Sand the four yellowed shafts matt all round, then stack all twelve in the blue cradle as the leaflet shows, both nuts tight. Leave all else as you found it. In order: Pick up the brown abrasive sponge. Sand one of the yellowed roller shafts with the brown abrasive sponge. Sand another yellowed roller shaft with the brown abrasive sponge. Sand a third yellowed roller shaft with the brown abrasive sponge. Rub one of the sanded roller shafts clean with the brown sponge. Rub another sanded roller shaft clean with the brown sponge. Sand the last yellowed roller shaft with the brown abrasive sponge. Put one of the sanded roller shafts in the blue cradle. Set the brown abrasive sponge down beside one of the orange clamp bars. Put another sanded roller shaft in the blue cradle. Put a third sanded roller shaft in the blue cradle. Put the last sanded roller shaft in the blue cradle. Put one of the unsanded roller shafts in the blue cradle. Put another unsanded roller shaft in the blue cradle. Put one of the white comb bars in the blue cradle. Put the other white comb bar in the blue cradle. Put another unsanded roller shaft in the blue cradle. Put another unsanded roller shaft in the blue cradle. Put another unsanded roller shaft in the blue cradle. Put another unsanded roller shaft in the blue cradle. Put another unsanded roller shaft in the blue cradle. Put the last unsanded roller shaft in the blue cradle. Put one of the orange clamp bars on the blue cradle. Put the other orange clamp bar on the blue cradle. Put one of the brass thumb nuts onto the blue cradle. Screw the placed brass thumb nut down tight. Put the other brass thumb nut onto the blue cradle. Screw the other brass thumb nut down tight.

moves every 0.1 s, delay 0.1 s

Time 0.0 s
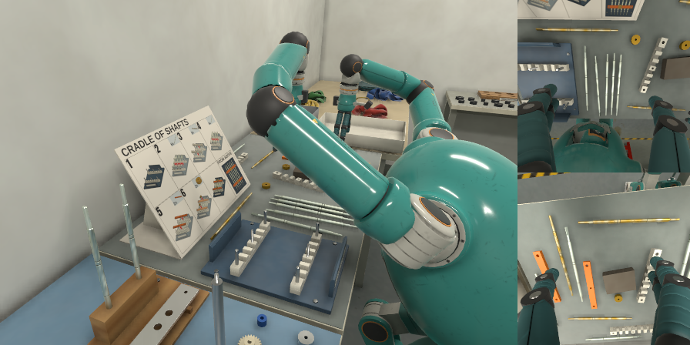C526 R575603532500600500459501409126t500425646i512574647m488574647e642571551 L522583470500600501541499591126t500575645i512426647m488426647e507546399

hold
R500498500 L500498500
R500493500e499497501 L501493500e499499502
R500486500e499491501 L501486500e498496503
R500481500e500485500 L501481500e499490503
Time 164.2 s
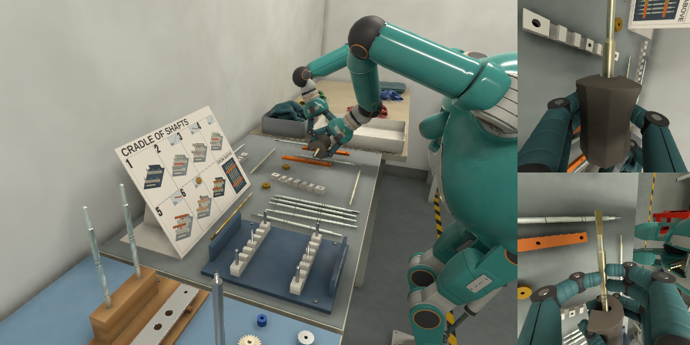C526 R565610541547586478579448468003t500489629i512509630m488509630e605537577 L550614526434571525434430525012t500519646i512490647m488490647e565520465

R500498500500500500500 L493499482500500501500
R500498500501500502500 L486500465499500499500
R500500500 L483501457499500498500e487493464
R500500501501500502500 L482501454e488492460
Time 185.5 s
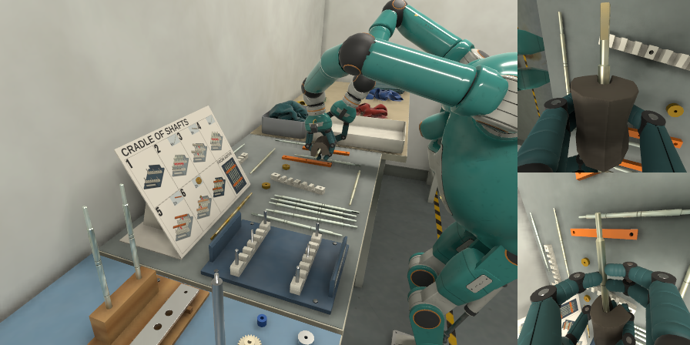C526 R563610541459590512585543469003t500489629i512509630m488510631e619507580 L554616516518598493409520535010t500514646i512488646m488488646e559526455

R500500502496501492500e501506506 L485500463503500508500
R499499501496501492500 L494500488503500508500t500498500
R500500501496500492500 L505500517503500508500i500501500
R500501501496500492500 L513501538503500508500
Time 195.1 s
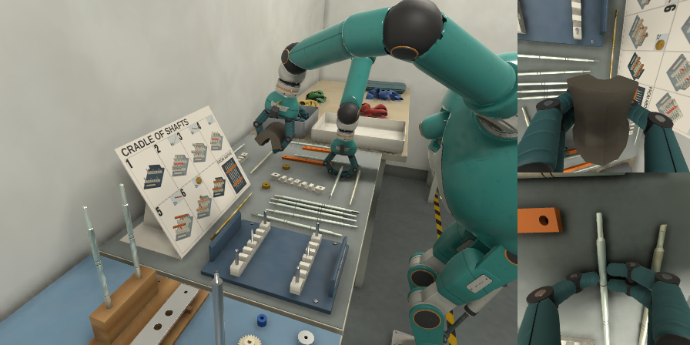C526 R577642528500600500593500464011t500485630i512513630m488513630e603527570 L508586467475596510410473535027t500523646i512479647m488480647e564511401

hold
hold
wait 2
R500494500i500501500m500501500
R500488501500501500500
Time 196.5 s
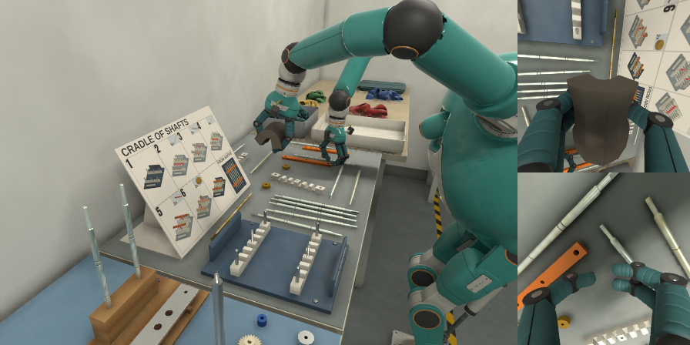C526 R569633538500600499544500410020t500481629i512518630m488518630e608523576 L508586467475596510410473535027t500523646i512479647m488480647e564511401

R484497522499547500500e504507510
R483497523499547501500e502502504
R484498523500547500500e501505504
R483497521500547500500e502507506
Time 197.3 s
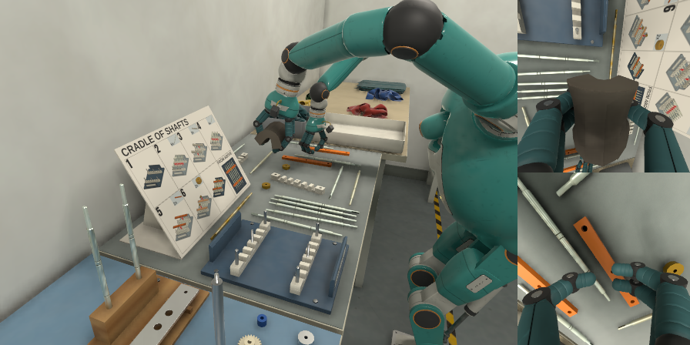C526 R554631557500600500417500444020t500481629i512518630m488518630e609527581 L508586467474596510410473534027t500523646i512479647m488480647e564511401

R484496522500547501500
R484497521500546500500e497510500
R484497521500545500500
R485498520500543501500
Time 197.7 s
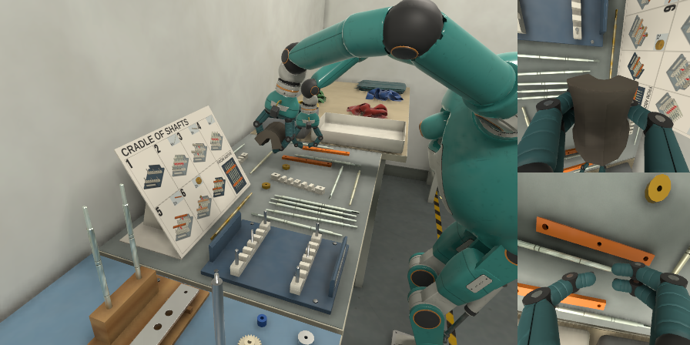C526 R547629566500600500401500511020t500481629i512518630m488518630e609531582 L508586467475596510410473535027t500523646i512479647m488480647e564511401

R488497515500532501500
R493499509500520501500
R497499504500510501500
hold
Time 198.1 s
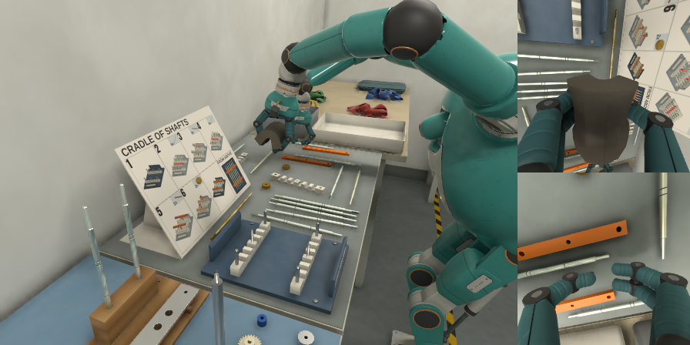C526 R542629573500600500418500558020t500481629i512518630m488518630e607534581 L508586467475596510410473534027t500523646i512479647m488480647e564511401

hold
hold
B502500505
B509498518
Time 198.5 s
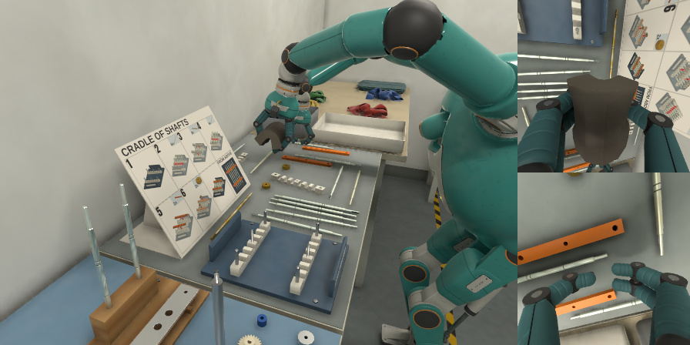C526 R541629572500600500419500558020t500481629i512518630m488518630e607534581 L508586466474596510410473534027t500523646i512479647m488480647e564511401

B518497536
B525496551
B530495559
B531495560
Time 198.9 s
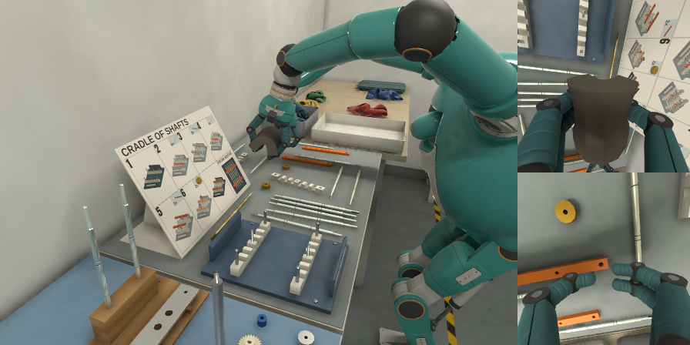C526 R520629559500600500411500546020t500481629i512518630m488518630e584534576 L502586449473596506406473521027t500523646i512479647m488480647e566511392

B527496554
B520497541
B511498523
hold
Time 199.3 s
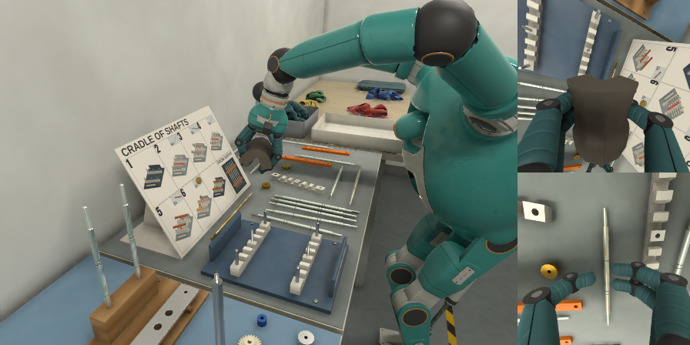C526 R502629544500600500406500535020t500481629i512518630m488518630e564534569 L498587433473596503404473509027t500523646i512479647m488480647e570511385

hold
hold
L500500500
hold
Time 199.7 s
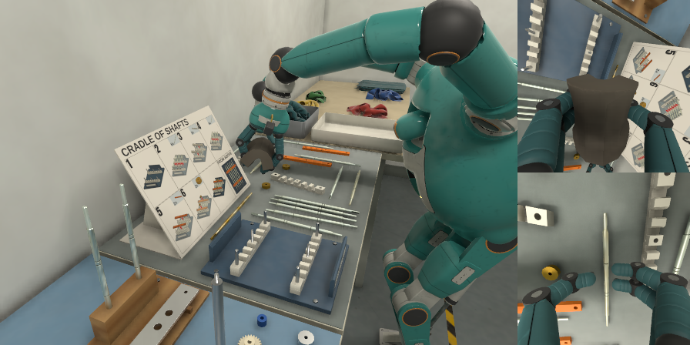C526 R503629544500600500406500535020t500481629i512518630m488518630e564534570 L499586433473596503404473509027t500523646i512479647m488480647e570511385

hold
hold
R499504499
R498510499
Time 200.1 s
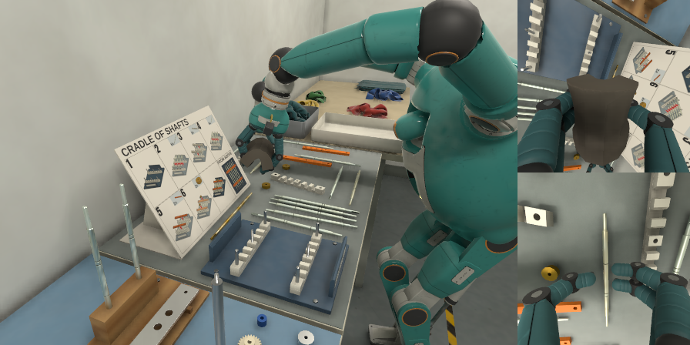C526 R503629544500600500406500535020t500481629i512518630m488518630e564534570 L499586433473596503404473509027t500523646i512479647m488480647e570511385

R497518498500501500500
R495522497500502500500
R496523497
R497521499
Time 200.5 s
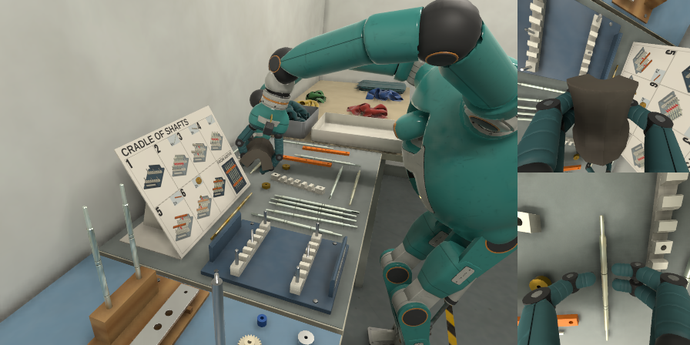C526 R501638543500600500407500537020t500481629i512518630m488518630e562542567 L499586433473596503404473509027t500523646i512479647m488480647e570511385

R498515499
R499510500
hold
hold
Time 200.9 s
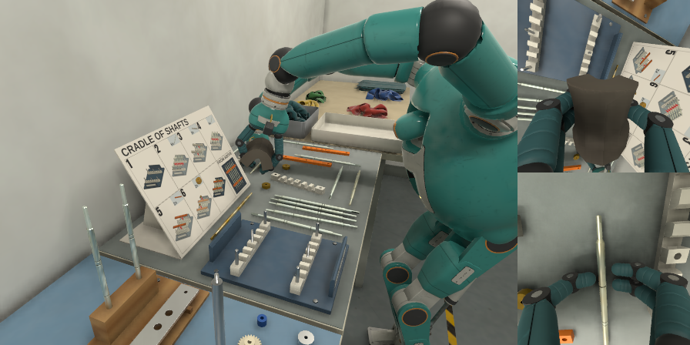C526 R500643543500600500407500537020t500481629i512518630m488518630e561546566 L499586433473596503404473509027t500523646i512479647m488480647e570511385

Rt500504500i500496500m500496500
Rt500505500i500495500m500495500
hold
Rt500503500i500495500m500495500
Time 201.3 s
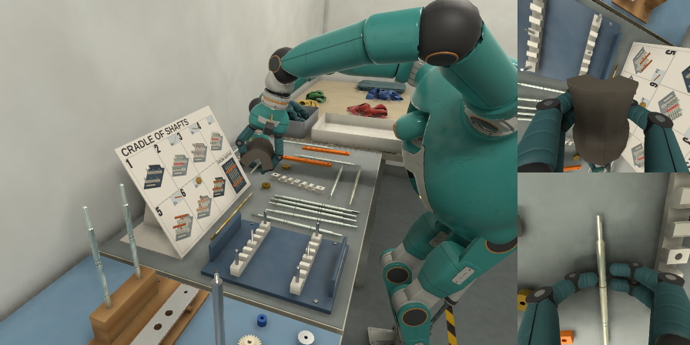C526 R500643543500600500407500537012t500485629i512514630m488514630e561546566 L499586433473596503404473509027t500523646i512479647m488480647e570511385

Rt500503500i500495500m500495500
Ri500495500m500495500
Rt500498500i500495500m500495500
Rt500502498i500498498m500498498
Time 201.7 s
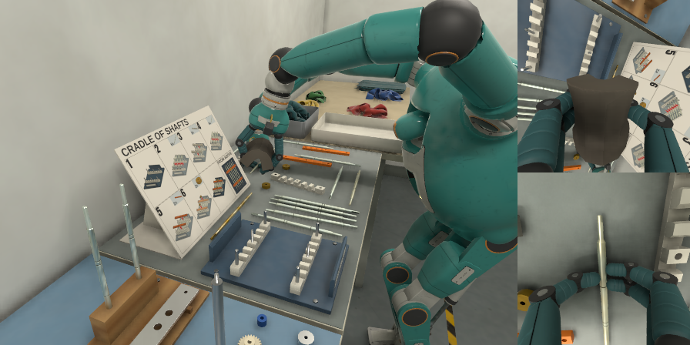C526 R500642543500600500407500537006t500487630i512510631m488510631e561546566 L499586433473596503404473509027t500523646i512479647m488480647e570511385

Rt500510493i500493495m500493495
Rt500518488i500488492m500489492
Rt500518488i500487492m500487492
Rt500518488i500486492m500486492
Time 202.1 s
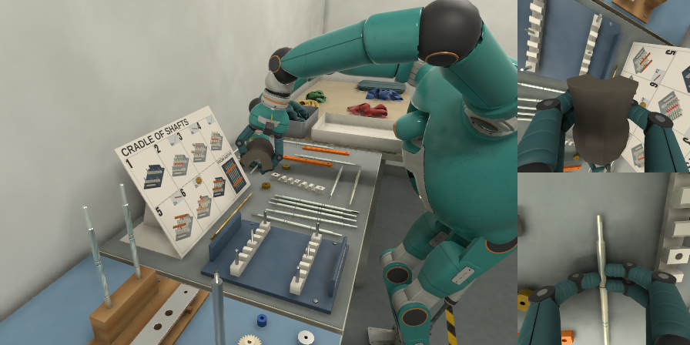C526 R501643543500600500407500537003t500488628i512509629m488509629e561546566 L499586433473596503404473509027t500523646i512479647m488480647e570511385

Ri500485492m500485492
Ri500485491
R500501500m500485491
hold
R500498500
R500494500 L500501501
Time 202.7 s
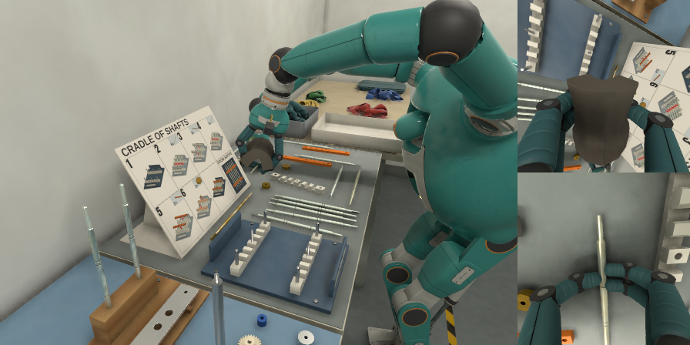C526 R501642543500600500407500537003t500489629i512509630m488509630e561546566 L499586433473596503404473509027t500523646i512479647m488480647e570511385

R500485500e501487500 L504502507500500497500
R501476500 L509504515499500492500
R502467501500497501500 L516507528498500485500
R506464502501492501500 L523512539498500479500
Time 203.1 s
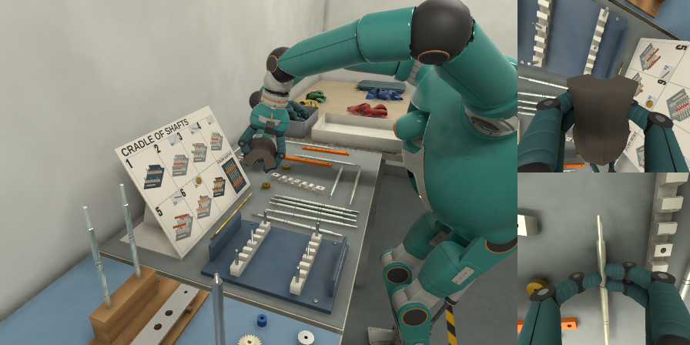C526 R501633543499600499406499535003t500489629i512509630m488509630e563538568 L503588439485599502402485510027t500523646i512479647m488480647e565511391

R515464506501481503500 L527513547497500476500
R524468509502470505500e521463529 L528514549497500475500
R529471511503461506500e526464531 L529514549497500475500
R531474511504457506500e529469531 L526514544498500477500
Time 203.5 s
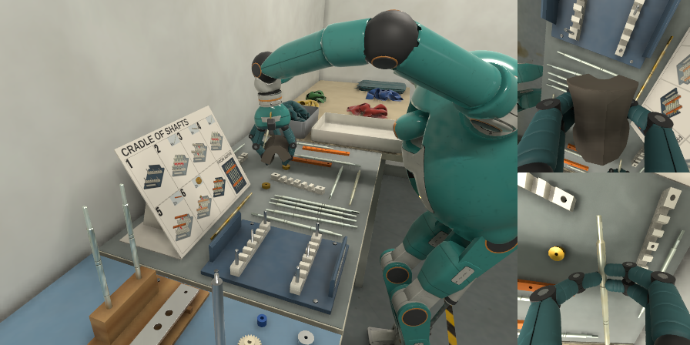C526 R510619547491600500401491494003t500489629i512509630m488509630e571523579 L516594460521598497403522509027t500523646i512479647m488480647e554518411

R529478507506456507500 L519510532499500483500
R526484502508456507500 L512507519499500489500
R522489497509456507500e519495521 L506502509
R519494493510457507500e515500518
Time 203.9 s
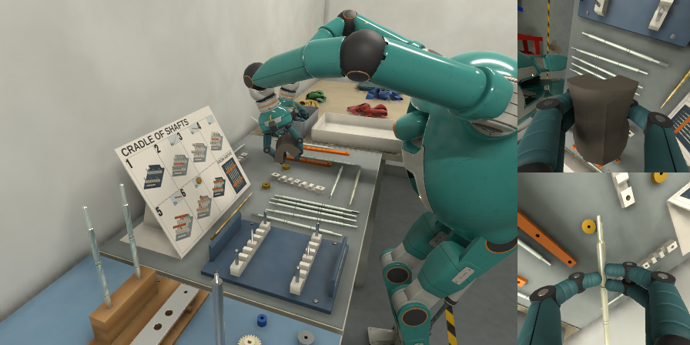C526 R521611549479598500427484433003t500489629i512509630m488509630e582516591 L522597470539592496408539509027t500523646i512479647m488480647e551524422

R516498491511457507500e510500511 L500500500
R515500489512457508500e507497505
R514500489514458508500e505494501
R514500489515459508500e504494500
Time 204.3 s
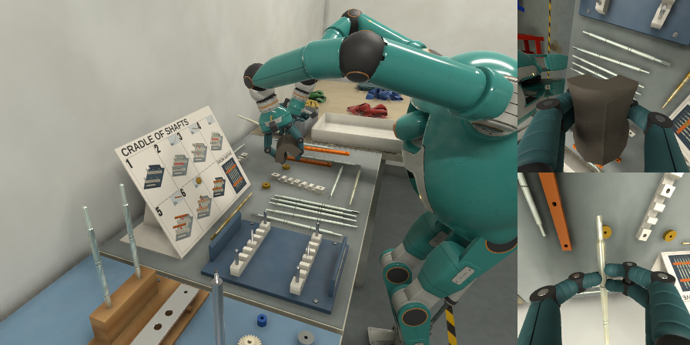C526 R527610545467594499485494401003t500489629i512509630m488509630e586514594 L522597470539592496408539509027t500523646i512479647m488480647e551524422

R514501488517459508500e502501503
R513500487518459508500e500504502
R510500484519460508500
R506501480520461508500 L500501500
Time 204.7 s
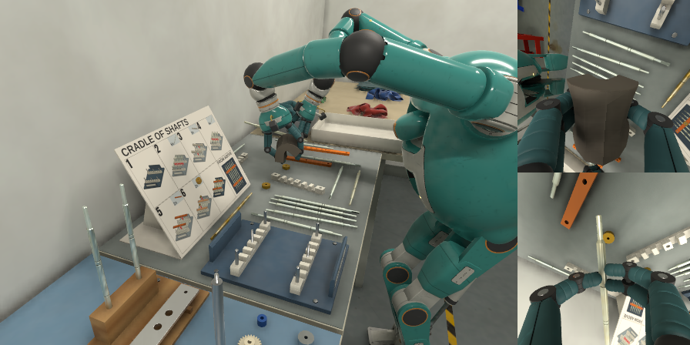C526 R532610540457590499538517409003t500489629i512509630m488509630e587515595 L522597470539592496408539509027t500523646i512479647m488480647e551524422

R502499474521461509500
R499500470523462508500 L500500501
R496500469523465508500e479489462 L501502505
R495500470521468508500 L501503512
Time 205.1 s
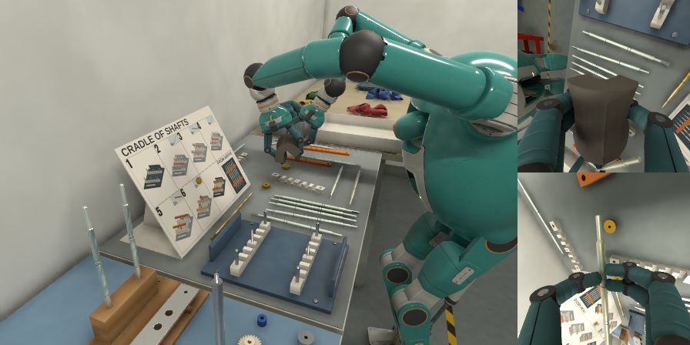C526 R532611527444583499577551462003t500489629i512509630m488509630e578511581 L522598471539592496408539509027t500523646i512479647m488480647e550525422

R497500477516476506500 L502505524
R498500485511485504500 L504507534
R499499494505493502500 L505509538
L504508537
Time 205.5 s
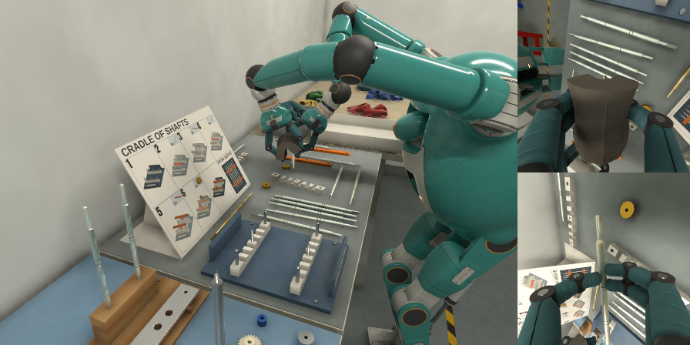C526 R530611520439579499579561492003t500489629i512509630m488509630e574510572 L523600482539592496408539509027t500523646i512479647m488480647e550527429

R500500500 L503506528e502506527
L502504517
R500500500500500500500 L500501508
hold
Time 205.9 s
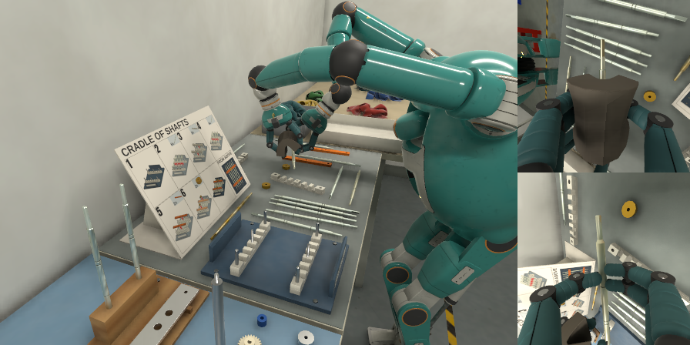C526 R530611520439579499579561492003t500489629i512509630m488509630e574510571 L524602493539592496408539509027t500523646i512479647m488480647e550531441

R500499500i500486491m500484489 L500500500
hold
hold
hold
R500500500501502499500 L501505499
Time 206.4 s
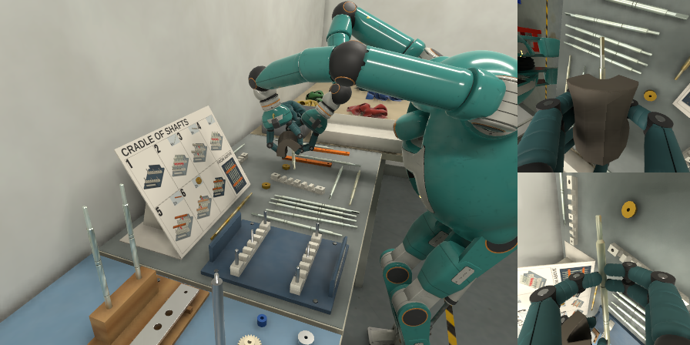C526 R530611520439579499579561492003t500489629i512509630m488509630e574509571 L524602493539592496408539509027t500523646i512479647m488480647e550531441

R501500500503504499500 L503511499
L505517499
R500499499 L507519499
L508520500
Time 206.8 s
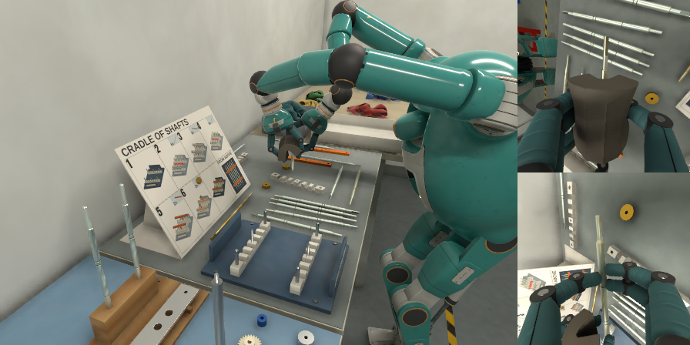C526 R531611520440580504579560491003t500489629i512509630m488509630e573509568 L526608492539592496408539509027t500523646i512479647m488480647e549533440

L508519499t500495499i500504499m500503499
L507515499t500485495i500511497m500511497
L504509499t500474488i500520492m500520492
L503506500t500468483i500526489m500525489
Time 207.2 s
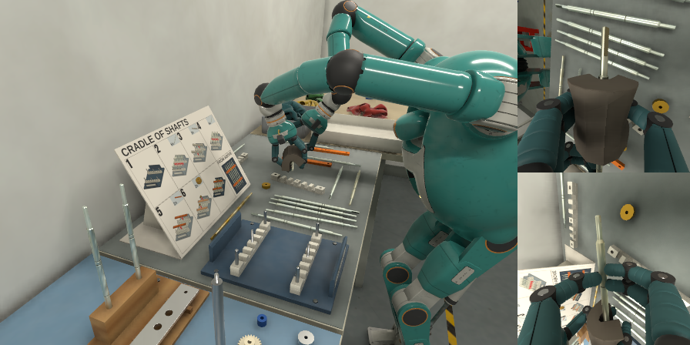C526 R531611520440580503579560491003t500489629i512509630m488509630e573509568 L528614492539592496408539509023t500521645i512481646m488481646e549535439

Lt500474486i500522491m500521491
L501502500t500484492m500515494
L501502500t500489495i500511496m500511496
Lt500491496i500509497m500509497
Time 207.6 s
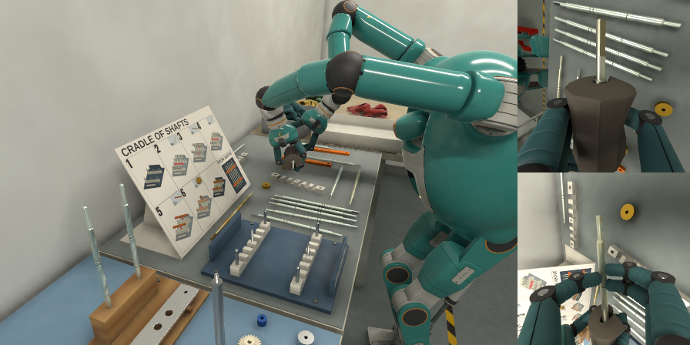C526 R531610520440580503579560491003t500489629i512509630m488509630e573509568 L529617492539592496408539509000t500501637i512496641m488497641e549536439

Lt500493498i500507498m500507498
L500500500t500496499i500504499m500505499
Lt500498500i500503500m500503500
Lt500500502i500501501m500501501
Lt500502502i500499501m500500501
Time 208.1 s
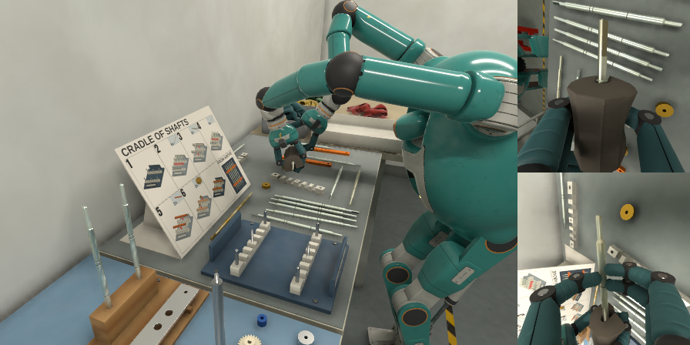C526 R531611520440580503579560491003t500489629i512509630m488509630e573509568 L529617492539592496408539509000t500503640i512495643m488495643e549536439

Lt500503502i500499501m500499501
Lt500502502i500499501m500499501
Lt500502501i500499501m500499501
Lt500501501m500499501
hold
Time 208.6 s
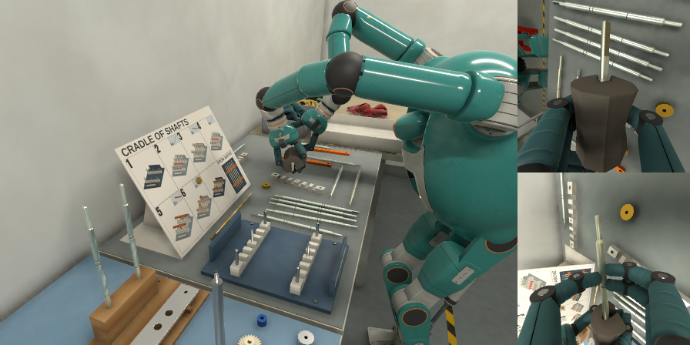C526 R531611520440580504579560491003t500489629i512509630m488509630e573509568 L529617492539592496408539509003t500511645i512491646m488491646e549536439

Lt500499500i500501500e502493505
Lt500499500m500501500e504487511
Li500501500e505486513
L500500500i500501500e506486512
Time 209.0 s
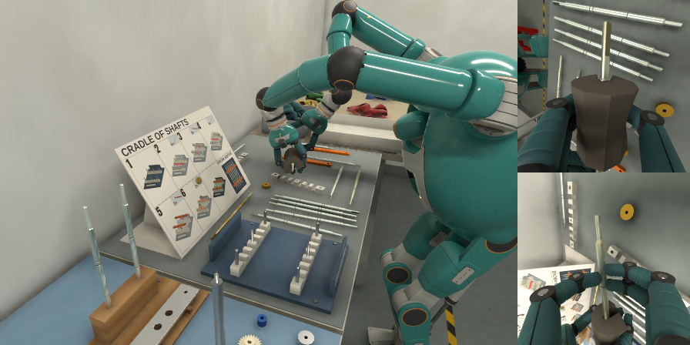C526 R531610520440580504579560491003t500489629i512509630m488509630e573509568 L529617492539592496408539509007t500513646i512489646m488489647e550532442

Le506487515
R500500500500500501500 L500500498500500499500i500501500e505491512
R500500500500500504500 L500499490500500495500t500498499e500501500
R500500500500500508500 L499499481499500492500m500501499e494512486
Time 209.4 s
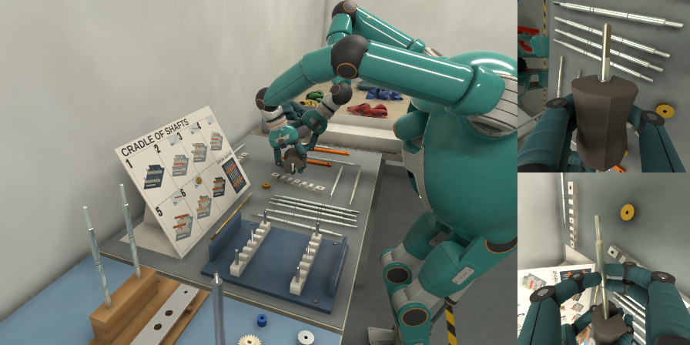C526 R531610520438578504578562492003t500489629i512509630m488509630e573509568 L529616491541591496409541509008t500514646i512488647m488489647e552528446

R501501500501500510500 L498501472499500490500e491517479
R501500500501500510500 L498500468499500490500e493514479
R500499501501500510500 L499498471499500490500
R500500501501500509500 L499498479499500491500m500502500
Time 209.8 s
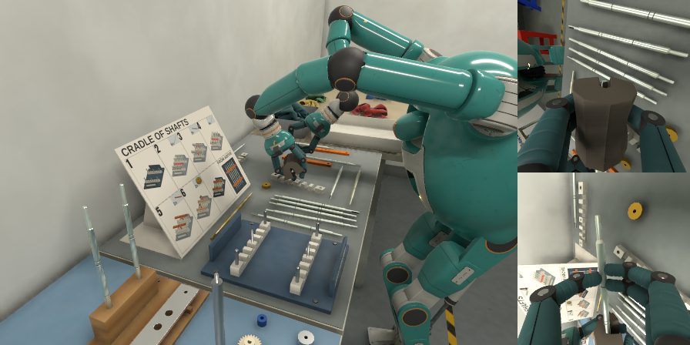C526 R530610520427568505568573493003t500489629i512509630m488509630e570514566 L529616478554584495416554508009t500514646i512488647m488488647e549534438

R501502500500500505500 L501501502
L503500527
R501499500499500499500 L505500544500500501500
L505500550500500502500
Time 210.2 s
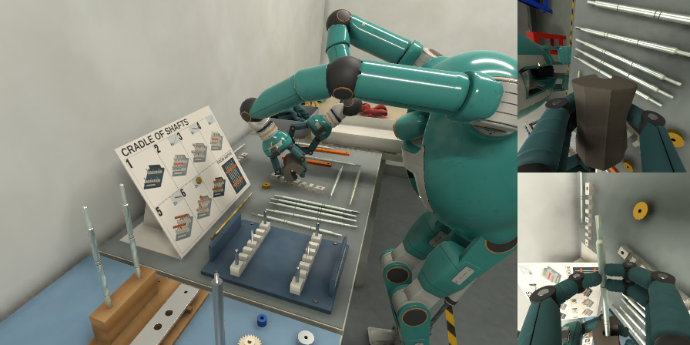C526 R530611520424565505565576493003t500489629i512509630m488509630e569515566 L530616486557582495419558508010t500514646i512488647m488488647e549540445

R500499499500500498500 L505500547
R500500499500500498500 L504501537500500502500
R500499499499500497500 L500501507500500503500
R499499499499500496500 L497500476500500505500
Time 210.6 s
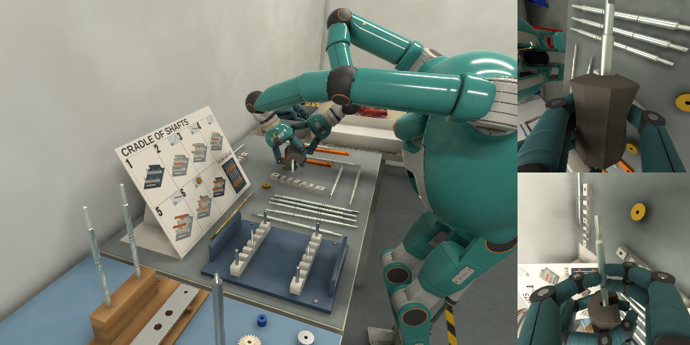C526 R531611520427568505567574492003t500489629i512508630m488509631e569514566 L531616500555583494417555508010t500514646i512488647m488488647e552544456

R499499499499500495500 L494500456501500506500e491465458
R500499500499500494500 L494501449501500505500e494468456
R500499501499500494500 L495500453501500505500
R500500501499500494500 L496500464501500506500
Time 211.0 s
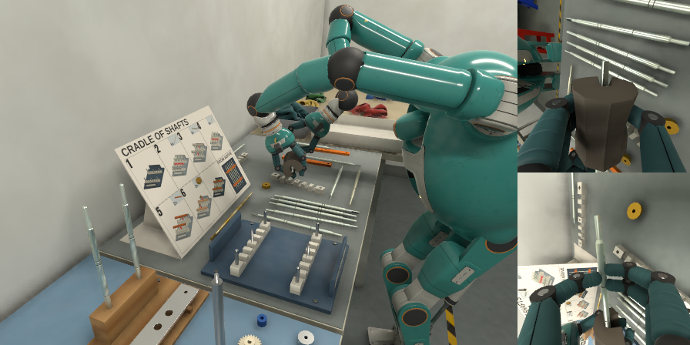C526 R530611520432574504573568492003t500489629i512508630m488509631e571512567 L529617481548588495413548509010t500514646i512488647m488488647e549531438

R500499501499500494500i500486493m500483488 L498500493501500507500
R500499501499500493500 L501500523500500508500
R500499501498500492500 L504501544500500508500
R500499500498500491500e505496506 L504500551501500508500
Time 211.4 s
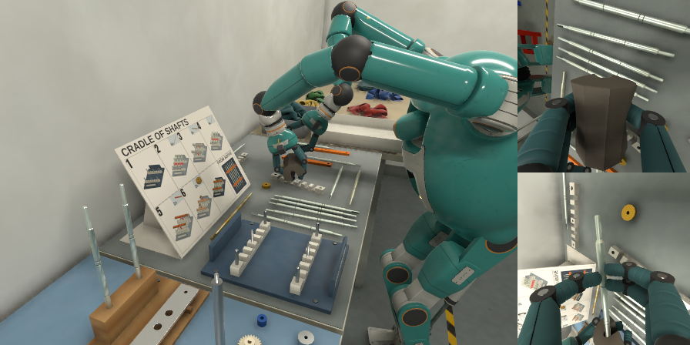C526 R531611520441580504580560491003t500489629i512508630m488509631e573509569 L529617487537593496408538509010t500514646i512487647m488488647e551527440

R500499499499500491500 L504500547501500508500
R499499498499500492500e502501506 L503501536501500509500
R499499499498500492500 L499500507501500509500
R500499499498500491500 L496500477501500509500
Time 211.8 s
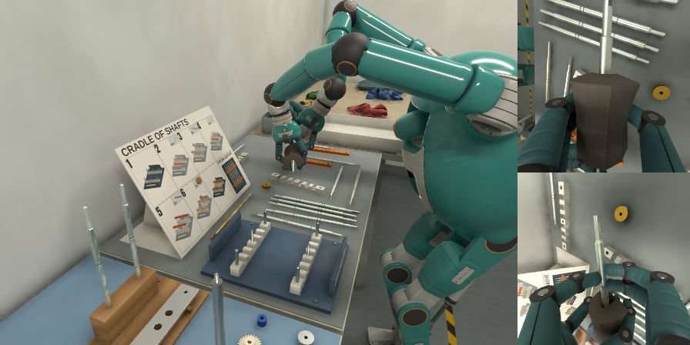C526 R531611520451587502587549491003t500489629i512508630m488509631e575508571 L529617500525597497404525510010t500514646i512488647m488488647e553525449

R500499499499500491500 L494501456501500509500
R499499500499500491500 L494500449501500509500e501476457
R499499502499500491500 L494500452501500508500e504478461
R499499502498500492500 L495500464501500508500
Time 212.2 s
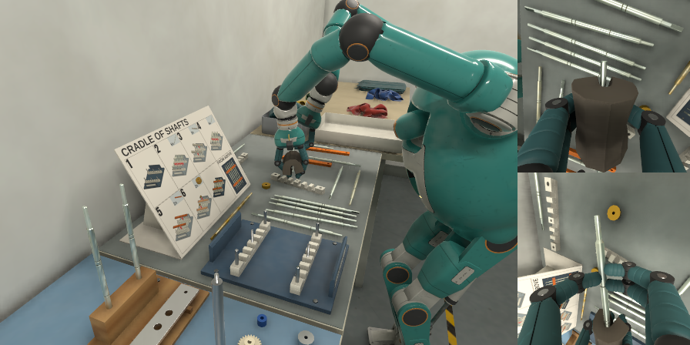C526 R531611519463593502592537490003t500489629i512508630m488509631e575507571 L527617483514599499401514510009t500514646i512488647m488488647e554517437

R499498501498501492500 L498499494501500509500
R500500500499501491500e498503499 L502501524500500509500
R499500500499500491500 L503500543500500509500
R499499500498500492500 L503500550501500509500
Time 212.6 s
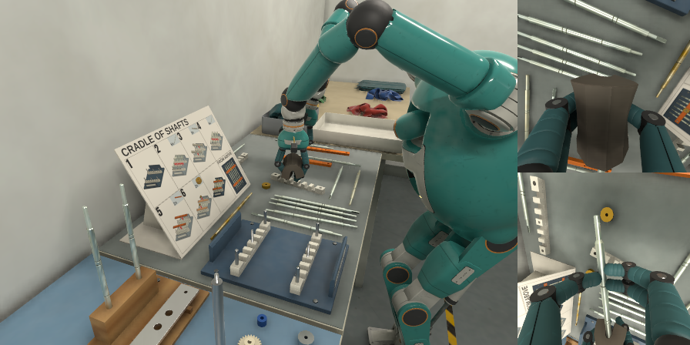C526 R531611520477597501597523490003t500489629i512508630m488509631e575508571 L526618487499600500400499510010t500514646i512488647m488488647e557511439

R499499500498500492500 L503499548501500509500
R500499499499500492500 L504500540501500508500e515497541
R500499499499500495500e498503498 L502500523501500505500e512496528
L501500508e506497510
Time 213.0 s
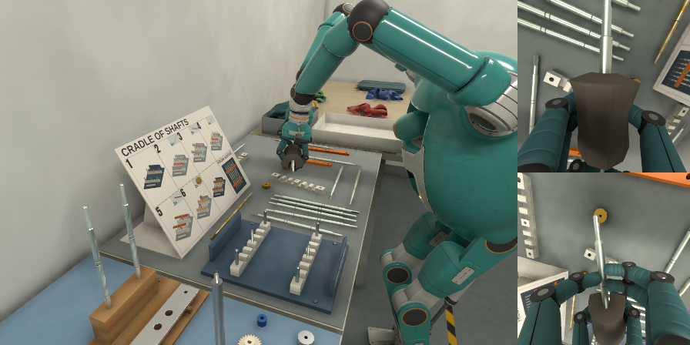C526 R531611520487599499599513490003t500489629i512508630m488509631e574511573 L527618503489599501401489510010t500515646i512488647m488488647e561510453

R499498498 Le500500501
hold
hold
R499500500499501496500t500517488i500487492m500483486 L498500484500500504500e500493490
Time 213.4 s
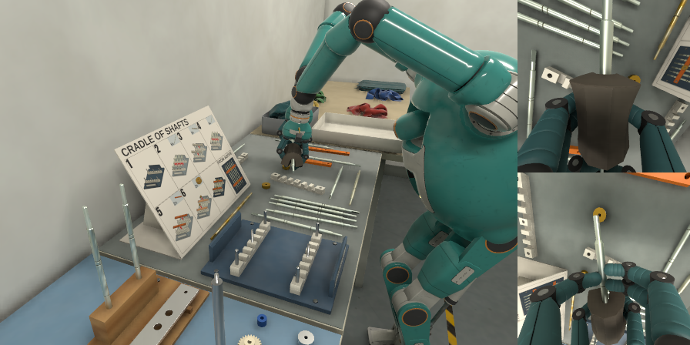C526 R531611520487599499599512490003t500489629i512508630m488509631e574510572 L527617503488599501401488510010t500515646i512488647m488488647e562509455

R499500500499501493500 L495500467500500508500e500486478
R500499500499500491500 L494500454501500509500e500483469
R500499501499500491500 L493499449501500509500e500484465
R500500502499500491500 L494500453501500509500e500488468
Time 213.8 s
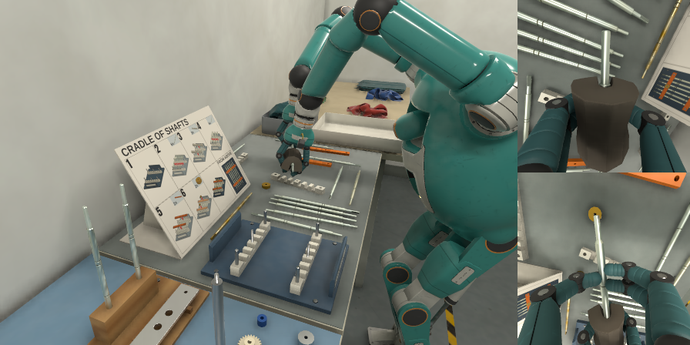C526 R531611519498600498599502490003t500489629i512508630m488509631e572513572 L524617489477597503403477510010t500515646i512488647m488488647e562505447

R500500502499500491500 L495500465501500509500e501492477
R500500501499500491500 L499500494500500508500e500499495
R500501501499501491500 L501500524500500509500e497507510
R499499500498501492500 L503499544501500509500e493515516
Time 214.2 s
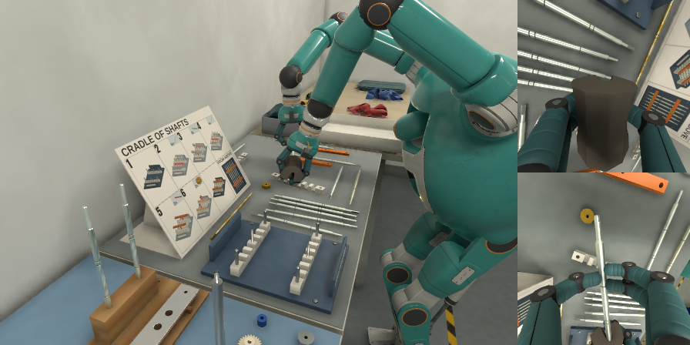C526 R532611520513599497599486489003t500489629i512508630m488509631e569519571 L523617482464593503407463509010t500515646i512488647m488488647e562503439

R499499500498500492500 L503499551501500509500e490522518
R499500499499500492500 L503499547501500509500e493521522
R499500498499500491500 L503499537501500509500e499514525
R500500499498500491500 L500499508501500509500e502502511
